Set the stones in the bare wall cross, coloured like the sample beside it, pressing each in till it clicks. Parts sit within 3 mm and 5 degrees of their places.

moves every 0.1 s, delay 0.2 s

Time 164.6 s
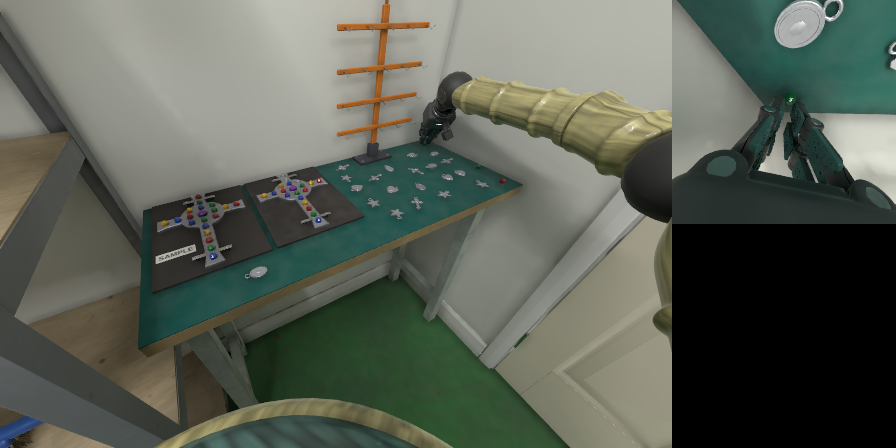C540 R578586473501576566400500502011e605539318

R500493495
R500487488
R503486474e519474479
R504491462e528468470
R500491453500501500500e530467465
R492491450e524467465
R480491452499501500500
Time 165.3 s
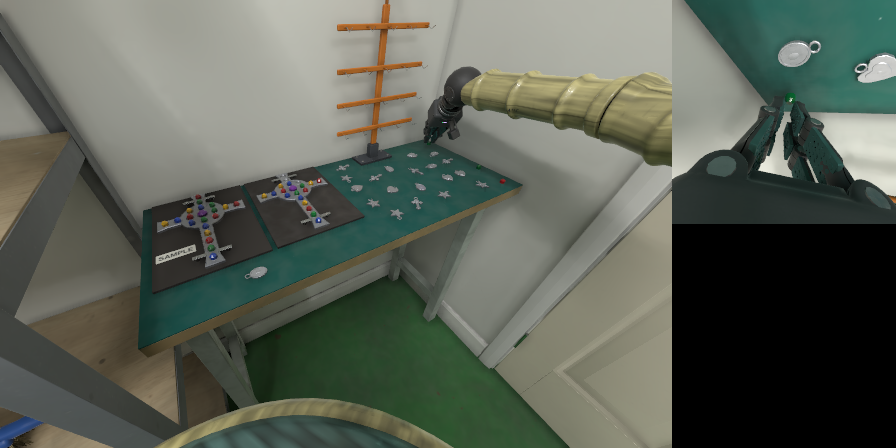C540 R579581463501575566400500502011e613529309

R471492456
R462494462498501500500
R458494466
R455496470499502500500
R453496473
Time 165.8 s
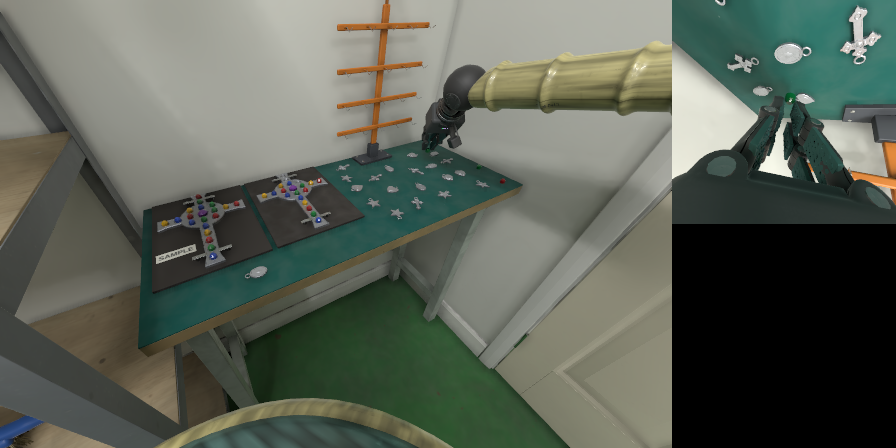C540 R568577438503575566400500504011e619511294

R450497475500501500500
R451498477500501500500
R450499478499502500500
R450499479499502500500e468482503
R449499480e467482503
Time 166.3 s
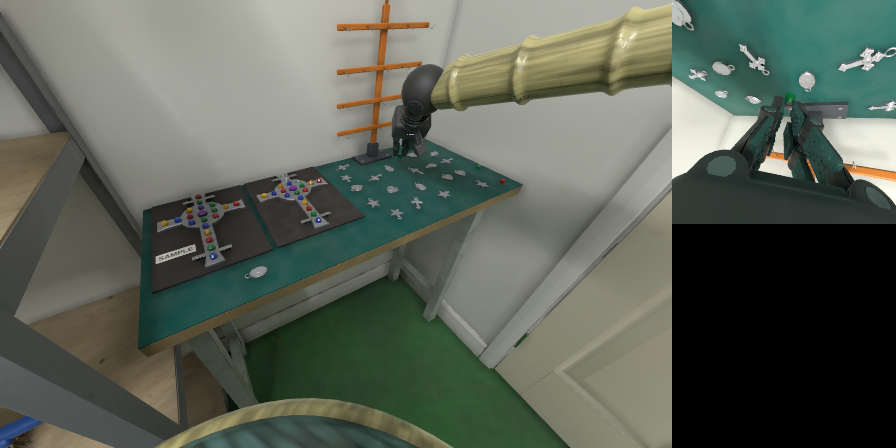C540 R543575424505575566400500507011e608499292

R450500481500501500500
R450502482500502500500
R449502483
R448501483500501501500
R449503484
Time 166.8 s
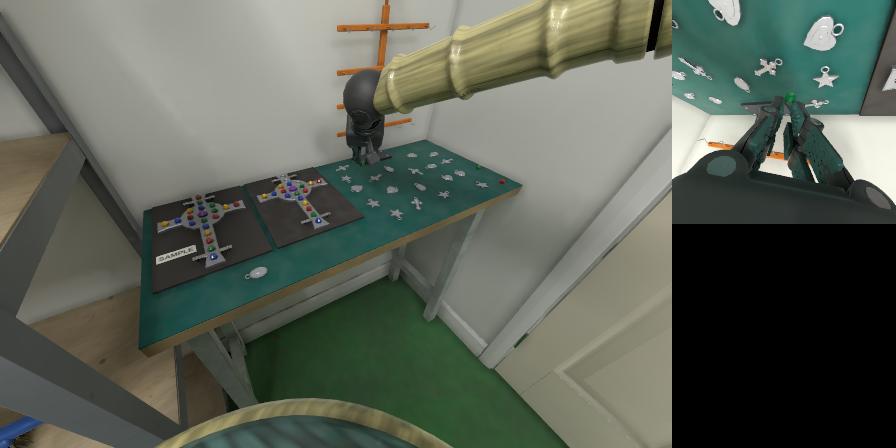C540 R515576413507575565401500511011e590490293

R448505486500501500500
R449506489
R455507492500501500500
R464506496500501500500
R474505500500501500500
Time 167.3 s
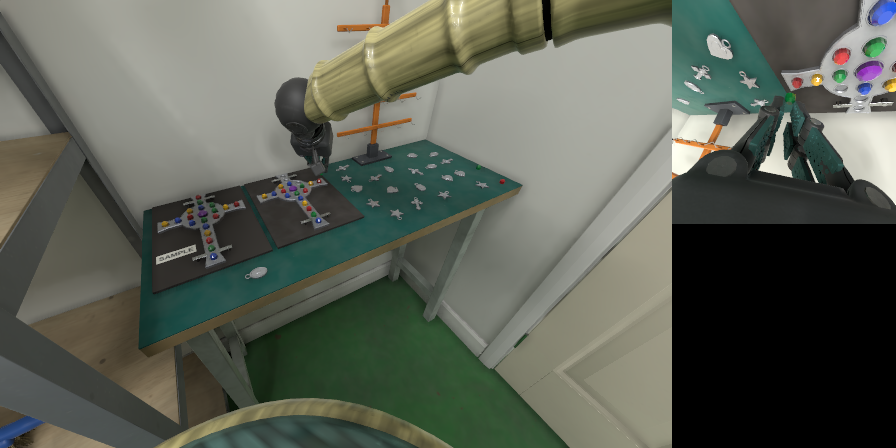C540 R487578404509575565401500513011e570488297

R483504501
R492502501
R498501500500500501500
R500500500
hold
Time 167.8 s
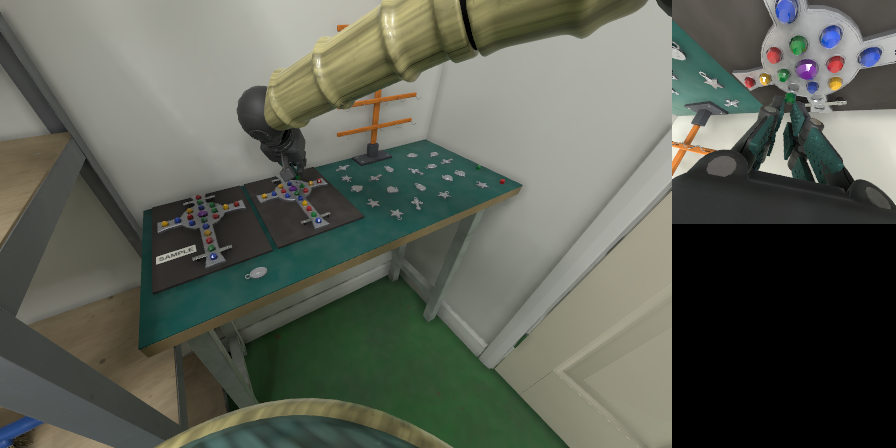C540 R475580404510575565401500514011e559489301

hold
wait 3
R500505501
R500510502e494502501
R500510502e494502501
R500508501e497502502
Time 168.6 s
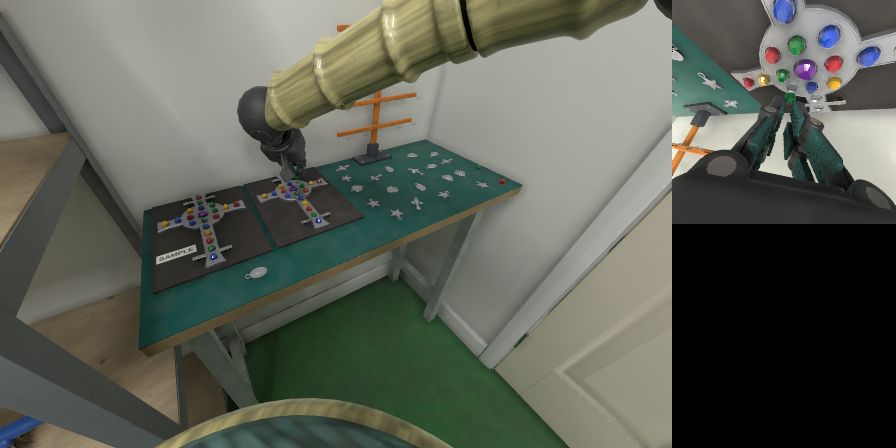C540 R475581404509576565401500514011e559490301

R501510501e500505505
R501515502e504511510
R500516502e504512510
Re501508507
hold
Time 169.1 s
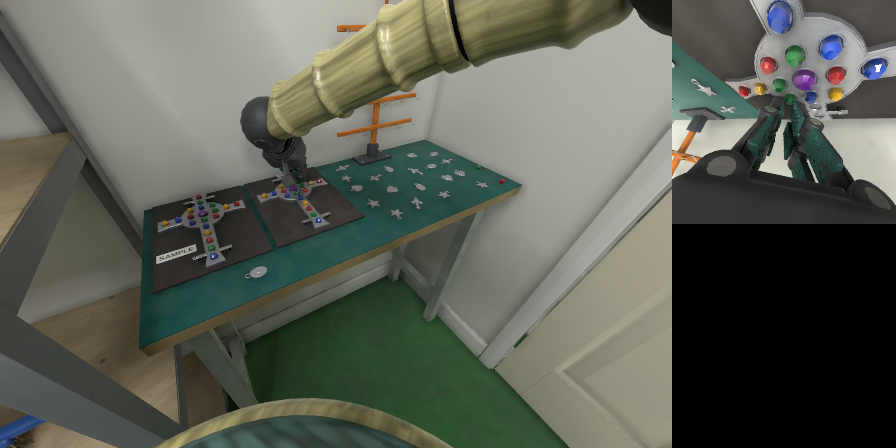C540 R475584405509575565401500514011e559491303

hold
R500506501
R500499500
R500498500
hold
